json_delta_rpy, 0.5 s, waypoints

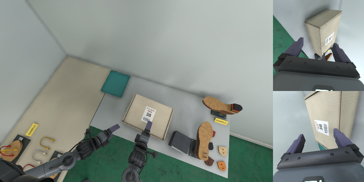R 328 -11 999, 82 -5 -58, -57 3 -82, 94. L 244 183 982, 67 -37 -64, 57 -30 77, 94. Base. Head 20 66. Camera 216 21 1792, 38 14 -91, 34 -94 0

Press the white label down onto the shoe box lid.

{"right": {"position": {"x": -45.4, "y": -16.8, "z": 15.8}, "rotation": {"roll": -0.2, "pitch": -0.2, "yaw": -0.1}}, "left": {"position": {"x": -9.7, "y": 6.2, "z": 5.3}, "rotation": {"roll": -1.6, "pitch": -3.8, "yaw": 0.1}}, "base": {"forward": 0.0, "left": -0.1, "turn_left": 0.0}}
